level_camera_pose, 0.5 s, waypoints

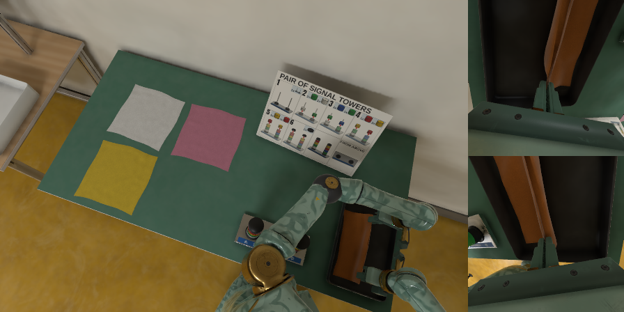R 433 1130 -15, -27 96 10, 91 29 -31, 2. L 503 1131 175, -29 95 9, -90 -30 31, 3. Base. Camera 2005, 0 94 35, 100 0 0
R608782246473596510591529469002 L626783294471595509410470531003 B500500500

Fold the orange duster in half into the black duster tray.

R615789244467594512589535470002 L632789292465593512412463531000
